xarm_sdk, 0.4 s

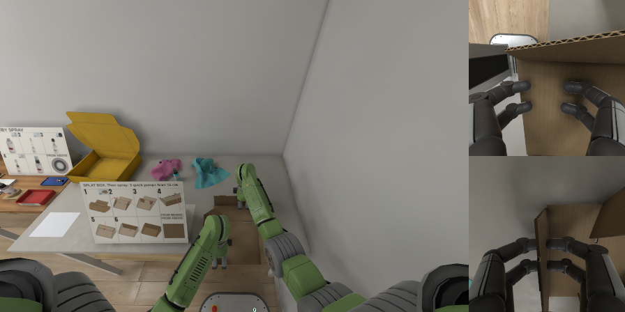R 533 -40 26, 1 0 -100, -100 -1 -1, 0, tips 19 -9 127, 18 6 125, -18 6 125, -18 -10 126. L 305 61 1, -4 -1 -100, 100 2 -4, 44, tips 18 30 130, 18 -31 131, -18 -30 131, -18 29 130. Base. Camera 109 2 783, 72 1 -69, 1 -100 0
right.set_servo_cartesian([532.5, -40.2, 26.2, -179.5, 0.2, -89.5])
right.set_gripper_position(0)
right.move_thumb(18.6, -9.0, 126.5)
right.move_index(18.4, 6.3, 124.6)
right.move_middle(-18.4, 6.3, 124.9)
right.move_ring(-18.4, -9.8, 125.5)
left.set_servo_cartesian([305.3, 61.2, 0.6, -177.9, 0.3, 90.9])
left.set_gripper_position(299)
left.move_thumb(18.4, 29.7, 130.1)
left.move_index(18.4, -30.6, 131.1)
left.move_middle(-18.4, -30.0, 131.1)
left.move_ring(-18.4, 29.5, 129.8)
base.move(0.0, 0.0, 0.0)

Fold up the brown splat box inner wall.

right.set_servo_cartesian([518.2, -40.3, 55.1, -180.0, -0.1, -89.2])
right.move_thumb(18.5, 0.2, 120.1)
right.move_index(18.4, -11.6, 110.4)
right.move_middle(-18.4, -12.6, 109.2)
right.move_ring(-18.4, 11.4, 110.9)
left.set_servo_cartesian([305.4, 62.6, -11.7, -176.0, 0.0, 90.6])
left.set_gripper_position(379)
left.move_thumb(17.5, 39.6, 136.0)
left.move_index(18.4, -32.7, 131.2)
left.move_middle(-18.4, -29.8, 131.1)
left.move_ring(-18.4, 43.9, 136.8)
base.move(0.1, 0.0, 0.0)
